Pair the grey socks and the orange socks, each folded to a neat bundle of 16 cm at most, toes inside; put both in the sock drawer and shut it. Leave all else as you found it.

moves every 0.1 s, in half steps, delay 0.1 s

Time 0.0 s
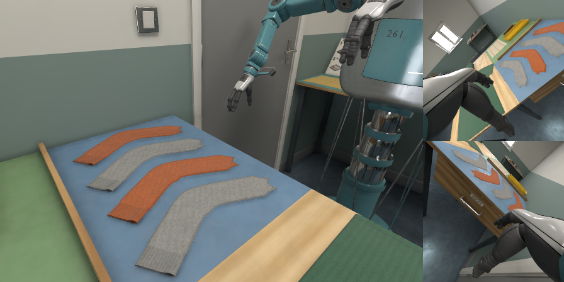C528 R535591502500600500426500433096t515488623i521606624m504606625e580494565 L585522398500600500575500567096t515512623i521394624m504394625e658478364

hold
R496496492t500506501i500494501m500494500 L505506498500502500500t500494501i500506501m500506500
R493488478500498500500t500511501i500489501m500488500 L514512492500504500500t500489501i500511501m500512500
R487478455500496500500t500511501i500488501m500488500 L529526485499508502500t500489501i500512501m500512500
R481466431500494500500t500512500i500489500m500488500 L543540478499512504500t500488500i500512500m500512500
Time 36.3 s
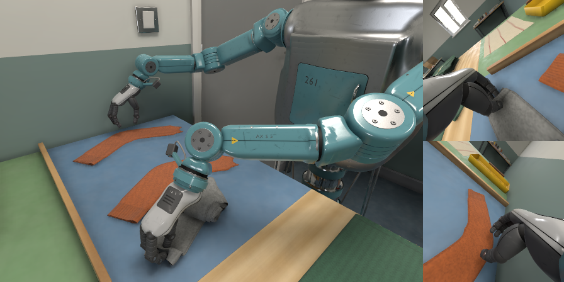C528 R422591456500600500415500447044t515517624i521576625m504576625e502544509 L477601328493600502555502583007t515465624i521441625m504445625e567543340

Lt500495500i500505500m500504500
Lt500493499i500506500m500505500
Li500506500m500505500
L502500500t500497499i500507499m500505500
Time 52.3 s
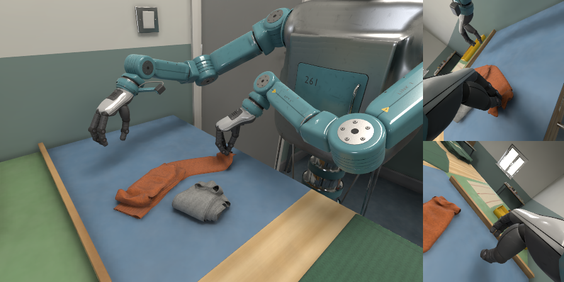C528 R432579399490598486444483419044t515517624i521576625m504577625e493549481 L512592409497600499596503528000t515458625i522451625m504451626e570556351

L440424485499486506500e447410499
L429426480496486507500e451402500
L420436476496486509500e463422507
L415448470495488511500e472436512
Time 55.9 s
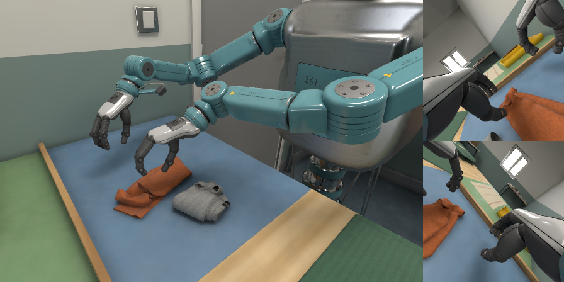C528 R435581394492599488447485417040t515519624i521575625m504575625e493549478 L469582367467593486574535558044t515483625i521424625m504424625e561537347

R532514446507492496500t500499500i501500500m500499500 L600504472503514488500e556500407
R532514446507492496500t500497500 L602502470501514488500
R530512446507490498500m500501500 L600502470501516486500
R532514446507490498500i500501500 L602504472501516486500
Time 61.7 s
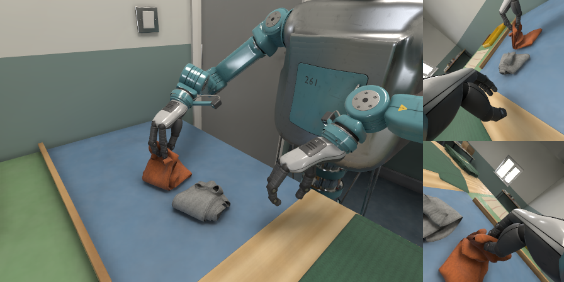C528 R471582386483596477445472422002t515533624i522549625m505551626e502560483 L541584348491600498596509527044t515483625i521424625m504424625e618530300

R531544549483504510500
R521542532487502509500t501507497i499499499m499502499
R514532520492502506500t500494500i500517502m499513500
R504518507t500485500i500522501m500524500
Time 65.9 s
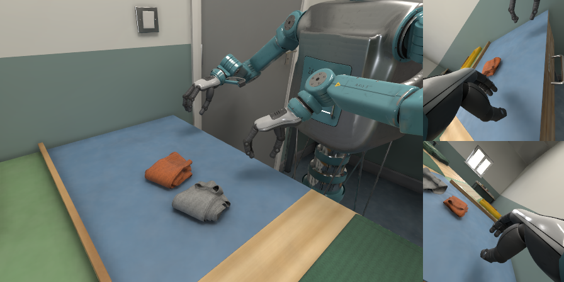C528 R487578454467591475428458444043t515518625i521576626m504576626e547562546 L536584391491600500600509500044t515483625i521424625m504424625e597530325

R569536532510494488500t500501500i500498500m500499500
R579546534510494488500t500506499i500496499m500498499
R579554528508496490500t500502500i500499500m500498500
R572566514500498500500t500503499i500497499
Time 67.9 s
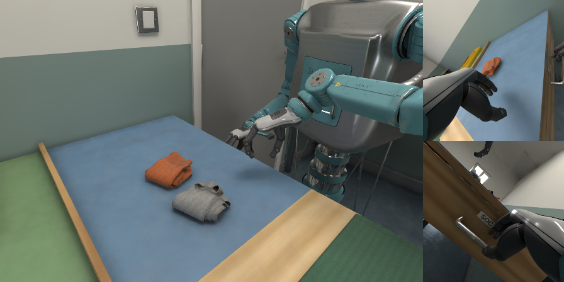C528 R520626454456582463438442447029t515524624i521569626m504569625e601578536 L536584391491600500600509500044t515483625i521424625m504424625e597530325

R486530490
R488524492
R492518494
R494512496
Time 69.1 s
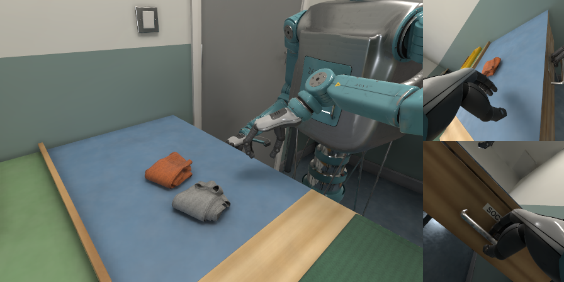C528 R516633452456582463438442447020t515528624i521563625m504564625e600581529 L536584391491600500600509500044t515483625i521424625m504424625e597530325

Rt500503500m500495500
Rt500504500i500496500m500495500
Rt500504500i500495500m500495500
Rt500504500i500495500m500495500
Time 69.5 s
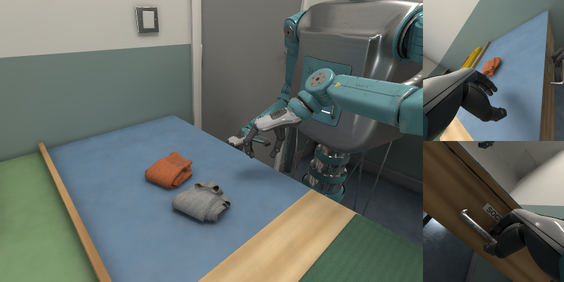C528 R516633452456582463438442447011t515532624i521558625m504558625e600581529 L536584391491600500600509500044t515483625i521424625m504424625e597530325

Rt500504500i500499500m500499500
Rt500504500m500501499
Rt500504500
R500500500t500505499i499495499m500497499
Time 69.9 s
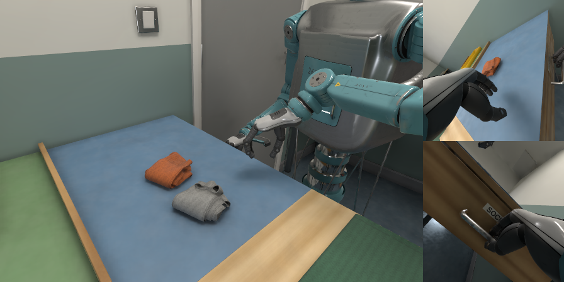C528 R516633452456582463438443447004t516537624i521556626m504557625e600581529 L536584391491600500600509500044t515483625i521424625m504424625e597530325

Rt501517493i499485494m501491497
Rt503528486i498478489m501487494
Rt504531483i498477488m501487494
Rt504530484i497478489
hold
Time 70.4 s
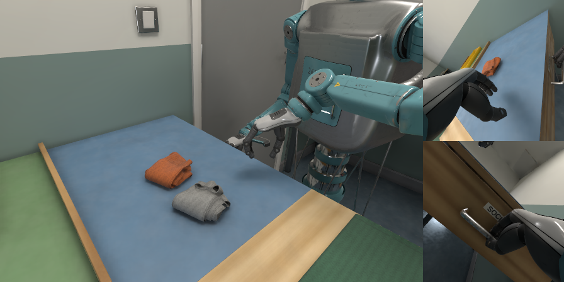C528 R516634452457582463438443447000t516541623i522553625m504551624e600581529 L536584391491600500600509500044t515483625i521424625m504424625e597530325

Rm500492495
Ri497478488
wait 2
R504492502
R508492506 L500500500t500502500i500498500m500498500
R512492510 L490500502500496502500t500507500i500493500m500493500
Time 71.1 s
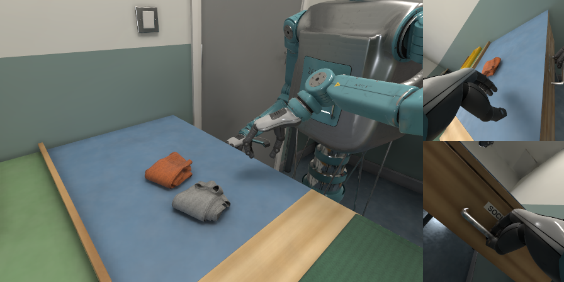C528 R516634452457582463437443447000t516542622i522552624m504550624e600581529 L536584391491600500600509500044t515483625i521424625m504423625e597530325

R518492516 L474500507498490502500
R529492523 L454500509498482504500
R537490531 L436500512498474506500
R545490539 L426500514498470506500
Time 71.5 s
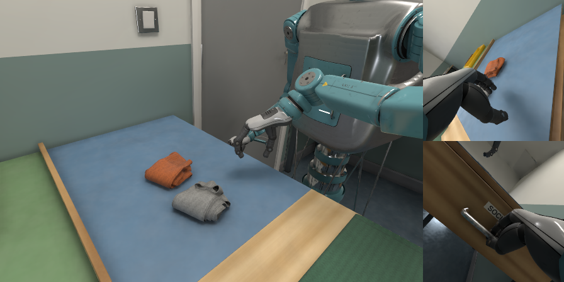C528 R520634455457582463437443447000t516542622i522552625m504551624e603580530 L528585392489599499599511510057t515489625i521417625m504417625e592531328

R551490543 L420500516496470506500e429512556
R557490549 L418500514496468508500e431510560
R561490552e570464508 L418500514496468508500e438510564
R561490552e568462504 L418500514496468508500e442512566
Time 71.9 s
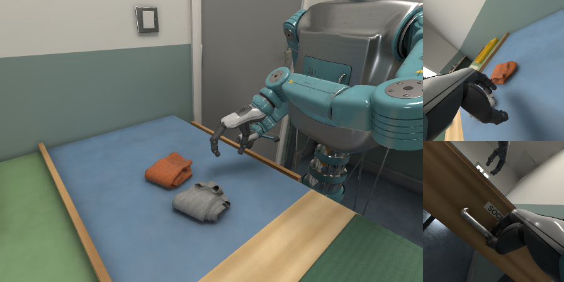C528 R531634465457582463437443447000t516542622i522552624m504550624e614575532 L511585394486599494593516532057t515489625i521417625m504417625e577535339

R561492552e564460502 L418500514496468508500e446508571
R561492552e558458503 L418500514496468508500e450506575
R561492552e554458503 L418500514496470508500e452504579
R559492551e548460501 L420502514498470508500e458502583
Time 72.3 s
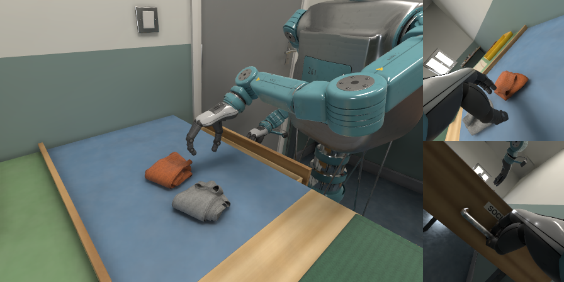C528 R543634475457582463438443447000t516542622i522552624m504550624e627567532 L493585397483598487583521552057t515489625i521417625m504417625e566536354

R553492547e542462501 L426500512498472508500
R541492535 L444498509498480506500
R529492525 L464500507498488504500
L482500502
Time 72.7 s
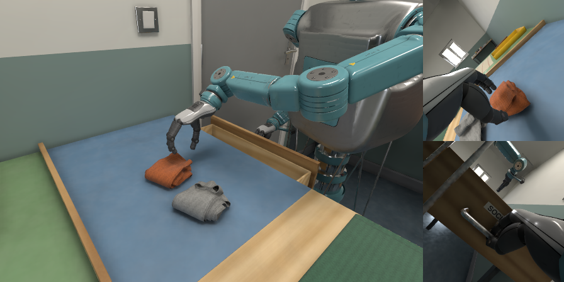C528 R553634484457582463438443447000t516542622i522552624m504550624e636561532 L480585399482597483571524566057t515489625i521417625m504417625e558536370

R506492506 L494500500498498502500
hold
hold
hold
L502520502
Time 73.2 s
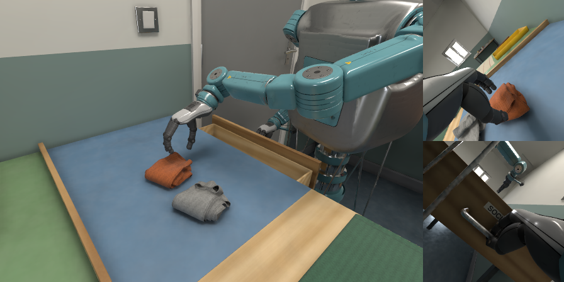C528 R554634485457582463438443447000t516542622i522552624m504550624e637560532 L478585400482597482570526567057t515489625i521417625m504417625e557536374

L504542504
L504552504502500500500
L504548504
Ri497478488m501493496 L504538502
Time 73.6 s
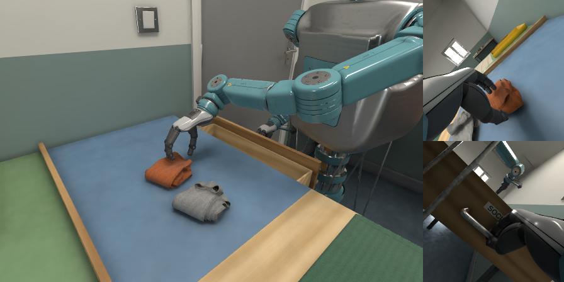C528 R554634485457582463438443447000t516542622i522552624m504550624e637560532 L479592400482597482570525567057t515489625i521417625m504417625e558540375

L502526500t500498500i500502500m500502500
L500516498498500502500t500495500i500503500
L498508498498500504500t500497500i500502500m500502500
L498504498496500504500m500501500
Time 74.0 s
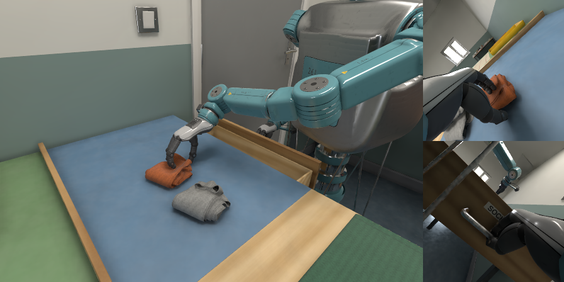C528 R554634485457582463438443447000t516542622i521552624m505550624e637560532 L479598400481597482570526567054t515487625i521418625m504418625e559543377

L496502496496500504500t500495499i500504500m500502500
L496500496496500504500t500496500i500505500m500505500
L498500496496500506500t500496500i500505500m500505500
L498500498494500506500t500497500i500505500m500505500
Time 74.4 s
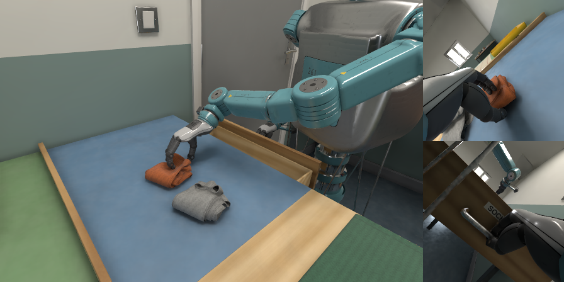C528 R554634485457582463438443447000t516542622i521552624m505550624e637560532 L478599399478595479569530566047t515483624i521422625m504420625e559543378

L498502496494500506500t500499500i500501500m500501500
L498502498494500506500t500494499i500504499m500502499
L498500496492500508500t500496500i500505500m500505500
L496502496492500508500t500496500
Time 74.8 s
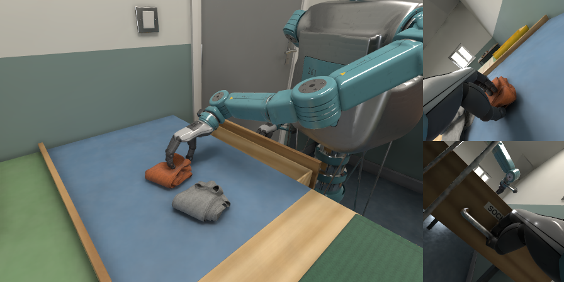C528 R554634485457582463438443447000t516542622i521552624m505550624e637560532 L477599399474593476567536565040t515480624i521426625m504424625e559544378

L496502496492500508500t500497500i500503500m500504500e506514508
L498502498490500510500t500496500i500505500m500505500
L498502496488500512500
L498502498486500514500t500496500i500504500m500504500
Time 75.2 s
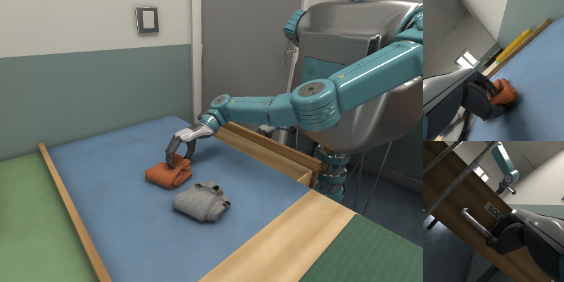C528 R554634485457582463438443447000t516542622i521552624m505550624e637560532 L476599398468590470565544562029t515475624i521431625m504430625e560546380

L498502498486500514500t500496500i500504500m500505500e510522516
L500502498490500510500t500498500i500502500m500501500
Ri498477488m500494497 Lt500493498i500505499m500502499
Lt500488497i500508498m500504499
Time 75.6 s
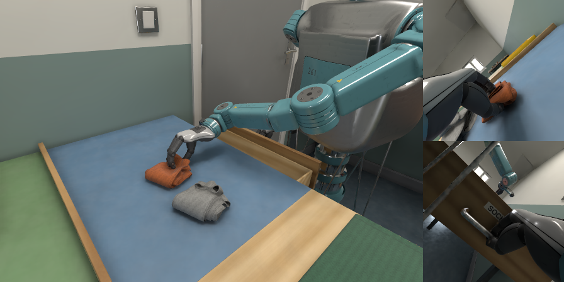C528 R554634485457582463438443447000t516542622i521552624m505550624e637560532 L475599397460583462560555558021t516471624i521436625m504435625e561550383

L500500500i499508498
Lt501492498m500504499
Lt501494498i500506498m500504499
Lt501494498
L500498500t500494498
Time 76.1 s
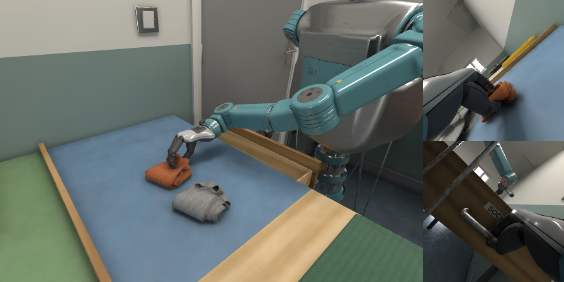C528 R554634485457582463438443447000t516542622i521552624m505550624e637559532 L475599397459583462560556558009t516463622i521441624m504438624e561550383

L500490498
L498480498t500494498m500503499
L498468496
L498460496i499506498
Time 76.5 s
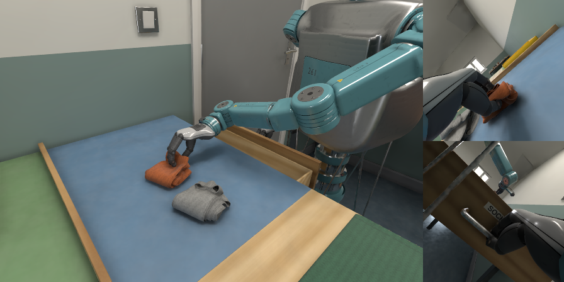C528 R554634485457582463438443447000t516542622i521552624m505550624e637559532 L475596397460583462560556558007t516462622i521441624m504439624e561549382

L498472498t500494498
hold
L500498500
hold
hold
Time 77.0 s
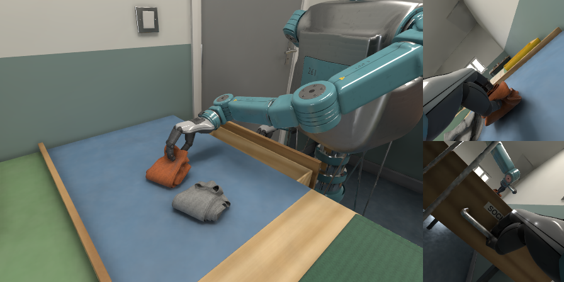C528 R554634485457582463438443447000t516542622i521552624m505550624e637559532 L475592396460583462560556558007t516462622i521441624m504440624e560547379

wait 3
L498488496502502496500
L494476494506504492500
L492458494512508486500
L494448502515514480500
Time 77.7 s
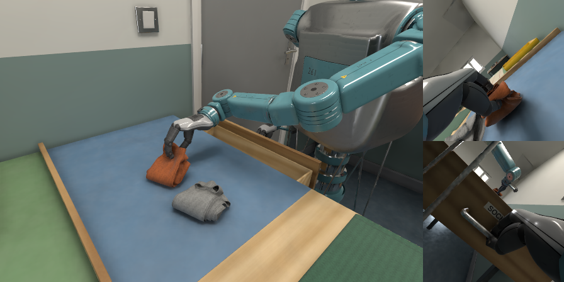C528 R554634485457582463438443447000t516542622i521552624m505550624e637559532 L474589396462586465563551558007t516462622i521441624m504440624e560546378

L507448522515520480500e495464462
L519456544514526482500e497470468
L532464561512530486500e499482476
L536472569510534486500e502490484
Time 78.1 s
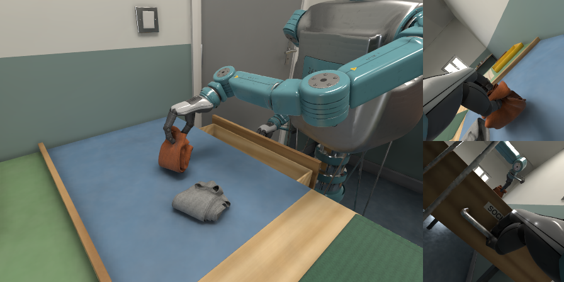C528 R554634485457582463438443447000t516542622i521552624m505550624e637559532 L476579402471593480578536551007t516463622i521441624m504440624e559539370

L538480575508534488500e502494492
L538486581508536490500e500496498
L538496585508536494500e498502502
L538502585506536496500
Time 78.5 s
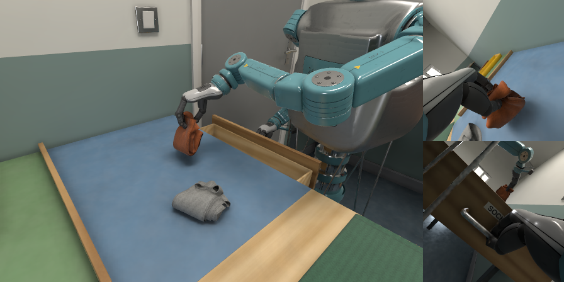C528 R554634485457582463438443447000t516542622i521552624m505550624e637559532 L484575419475596492591526531007t516463622i521442624m504440624e559538368

L538504585506536496500
L538504587506538494500
L538504587508538494500
L536504587508538496500e497502520
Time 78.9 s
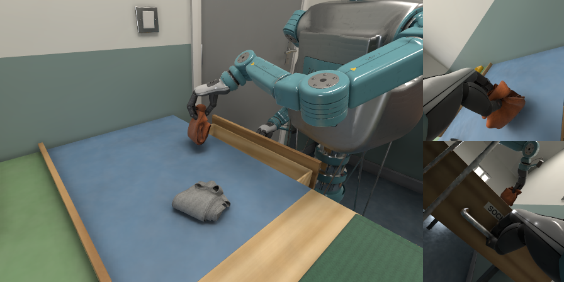C528 R554634485457582463438443447000t516542622i521552624m505550624e637560532 L492576438477597503597522506007t516463622i521442624m504440624e559539370

L536504587506536496500e495500522
L536506587506536496500e493500526
L536506585508536496500
L536504585508538496500
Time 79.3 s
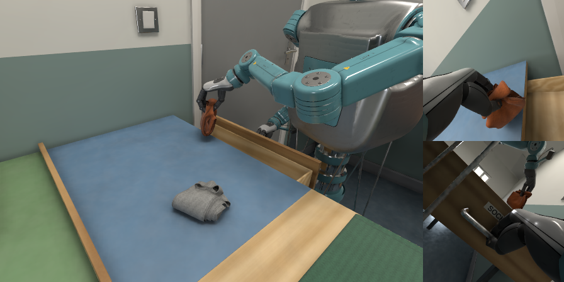C528 R554634485457582463438443447000t516542622i521552624m505550624e637560532 L500577457483598513596520481007t516463622i521442624m504440624e558540376

L536510583506538494500
L534518577504536496500
L530540561504534498500
L523564543502530498500e508520516
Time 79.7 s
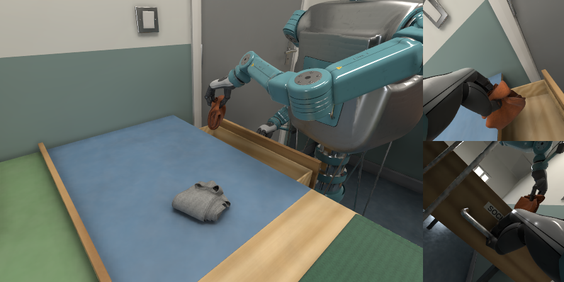C528 R554634485457582463438443447000t516542622i521552624m505550624e637559532 L508580474490597520588518457007t516462622i521442624m504440624e557541383

L519588526500528500500i500505499
L514598516500526502500e524548513
L510604508498524502500t500493498e534562517
L508602506496522504500i500506498e535556523
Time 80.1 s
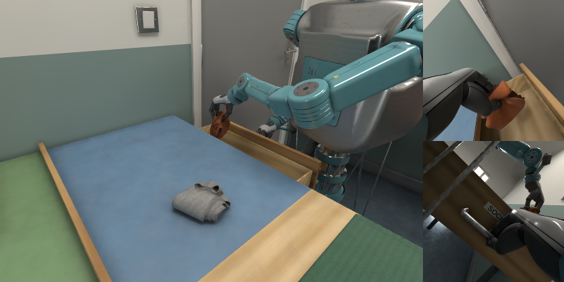C528 R554634485457582463438443447000t516542622i521552624m505550624e637559532 L512599479495598521578518440007t516462622i521442624m504440624e560548386

L504600502494518506500m500502500e533548527
L504596498496514508500e529542529
L508590494498512510500t500493498m500503499e530538519
L514580488502508512500e538542509
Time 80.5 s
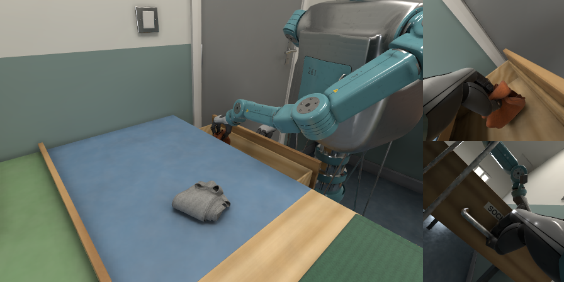C528 R554634485457582463438443447000t516542622i521552624m505550624e637559532 L512620479493598519569519430006t516462623i521442624m504440624e567558392

L521568477508502516500t500492498
L527556467512500518500
L529548467512500518500i500507498
L525542471512500514500
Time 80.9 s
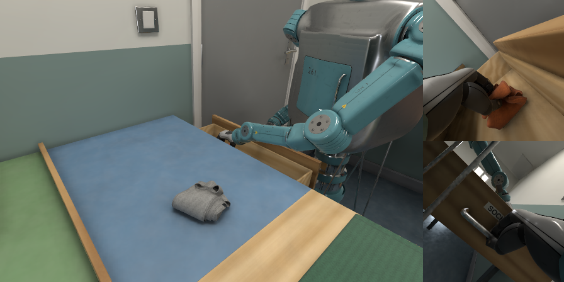C528 R554634485457582463438443447000t516542622i521552624m505550624e637559532 L517634474482595525564531430005t517462623i521442625m504441624e577568390

L519532480510500510500t499500499i500500499m500497500
L512522486506498506500t498513501i500488501m500487501
L508512492t498522501i500480501m500483501
L504502496500500502500t499521501i500481500m500483501
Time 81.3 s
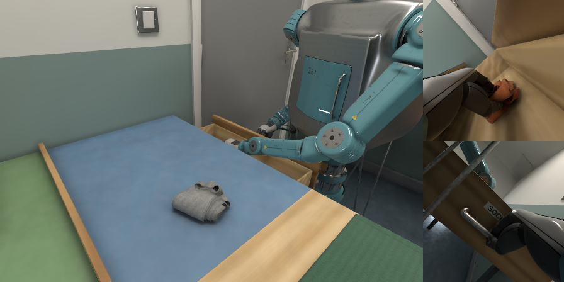C528 R554634485457582463438443447000t516542622i521552624m505550624e637559532 L520640471476592531563539432020t516469624i521435625m504433625e586575388

Lt500514500i500486499m500487500
L502498498t500509500m500491500
L502498498t500503500i500499500m500498500
L502498498t500500501i500502500m500502500
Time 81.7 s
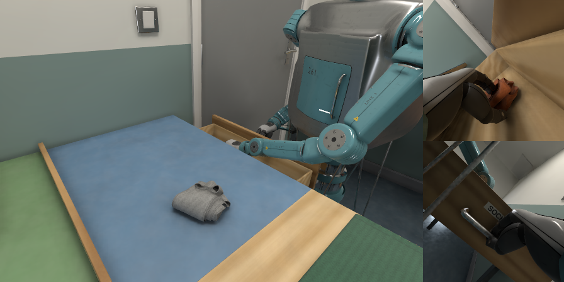C528 R554634485457582463438443447000t516542622i521552624m505550624e637559532 L520640470476592531562539432055t515487624i521418625m504417625e587575387

L500492498498500496500t500498500m500504500
L502482498494500492500
L502462498490500486500i500501501
L500446498485500480500t500504500i500497501m500497500
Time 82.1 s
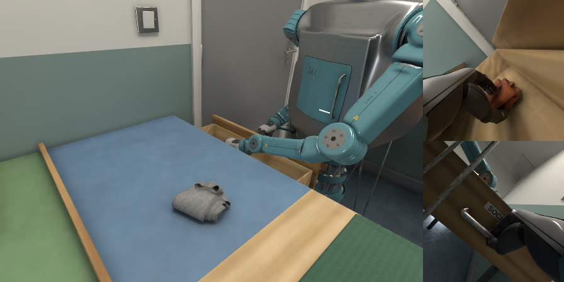C528 R554634485457582463438443447000t516542622i521552624m505550624e637559532 L521637470479594528564535431051t515486624i521420625m504420625e585574385

L494426500483498478500t500505500i500496500m500495500
L490414502485494476500
L486406506491492478500
L484408508495490480500e454454501
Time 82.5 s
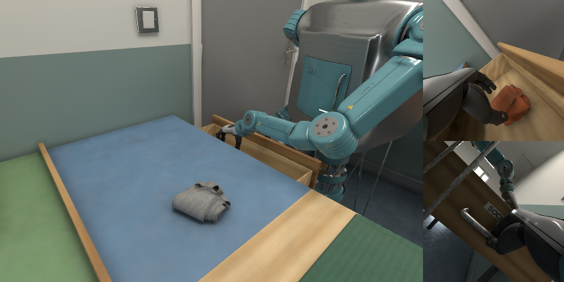C528 R554634485457582463438443447000t516542622i521552624m505550624e637559532 L520621469494598518570517431059t515490624i521416625m504416625e575566381

Rt505528486m499495498 L486428508498492486500
L490452506498494490500
L494476502
Rt505528485m500497498 L498492500
